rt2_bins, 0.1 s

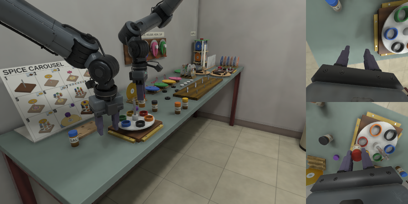R 248 -77 904, 0 0 -100, -46 89 0, 28. L 191 177 874, 17 -6 -98, -30 -95 0, 44. Base. Camera -257 527 1164, 55 -76 -35, -81 -58 -3

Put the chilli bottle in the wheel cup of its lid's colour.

0 124 132 125 128 129 130 255 144 135 129 129 133 130 135 128 128 128
